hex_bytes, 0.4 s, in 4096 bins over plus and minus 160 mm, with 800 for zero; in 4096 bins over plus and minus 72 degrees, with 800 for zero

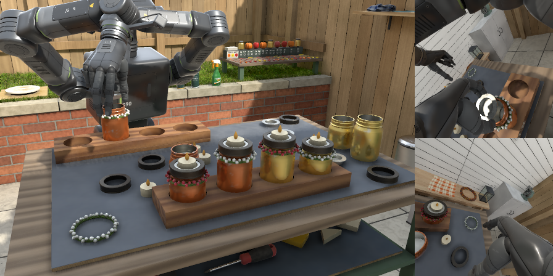R -205 212 764, 0 100 -1, -17 -1 -99, 96, tips 15 -11 123, 23 103 125, 7 105 125, -10 40 66, -22 39 59. L -275 243 1006, 0 100 -2, 14 2 99, 58, tips 15 -11 124, 24 -84 125, 6 -84 125, -10 -41 61, -22 -40 55. Base. Camera 1290, 0 36 93, 100 0 0

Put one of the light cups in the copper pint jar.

8008008008008008000008008008008008008008008008008008008008008008008188188DB7FB7FF8008B4800800800800800800800800800800800800800800800800800800
